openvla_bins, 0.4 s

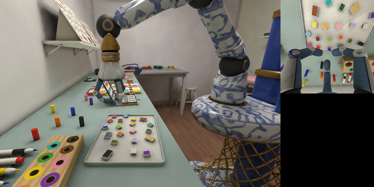R -95 35 487, 1 96 29, -43 26 -87, 28, tips 0 -22 133, 19 11 133, -19 11 133. Base. Camera 277, 0 -96 -29

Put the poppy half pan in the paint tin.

114 155 164 128 172 140 50 128 128 128 128 128 128 128 128 128 128 128 128
